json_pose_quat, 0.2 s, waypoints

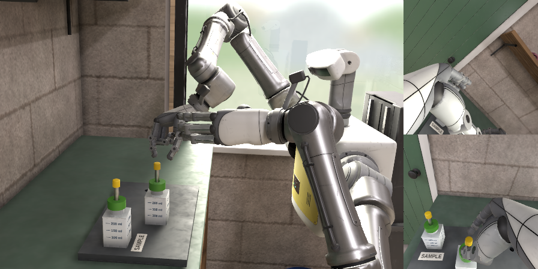R 521 1 1075, 21 43 -88, 90 -44 0, 14, tips 15 29 134, 16 73 136, 7 47 80, -11 44 71. L 432 243 1240, 32 -94 -14, -94 -34 9, 104, tips 9 10 133, 25 -112 135, 7 -113 135, -11 -113 131. Camera 553 1123 1466, -11 -95 -29, -99 11 3
{"right": {"position": [0.521, 0.001, 1.075], "rotation": [0.132, -0.822, -0.512, -0.212], "gripper": 0.014, "thumb": [0.015, 0.029, 0.134], "index": [0.016, 0.073, 0.136], "middle": [0.007, 0.047, 0.080], "ring": [-0.011, 0.044, 0.071]}, "left": {"position": [0.432, 0.243, 1.240], "rotation": [0.405, 0.635, -0.410, 0.514], "gripper": 0.104, "thumb": [0.009, 0.010, 0.133], "index": [0.025, -0.112, 0.135], "middle": [0.007, -0.113, 0.135], "ring": [-0.011, -0.113, 0.131]}}

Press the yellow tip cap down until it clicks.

{"right": {"position": [0.515, 0.006, 1.067], "rotation": [0.133, -0.823, -0.510, -0.211]}, "left": {"position": [0.432, 0.243, 1.239], "rotation": [0.404, 0.635, -0.411, 0.514]}}
